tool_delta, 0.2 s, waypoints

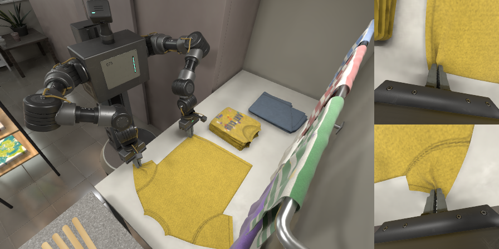R -198 811 515, 13 99 -11, -64 0 -77, 4. L 51 811 710, 13 98 -12, -64 0 -77, 4. Base. Camera 1649, 3 72 70, 100 -4 0

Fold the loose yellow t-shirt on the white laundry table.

R488499485500500500502 L489500485500500500496 B500500500
